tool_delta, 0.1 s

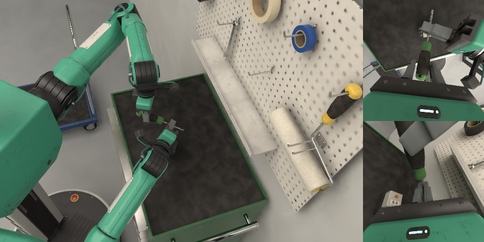R 16 992 676, 27 25 93, 44 -89 12, 5. L -70 938 683, 0 100 0, -14 0 -99, 41. Camera 1168, 4 82 57, 100 -5 0

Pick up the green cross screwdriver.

R500500500500500499495 L500500499500500500510
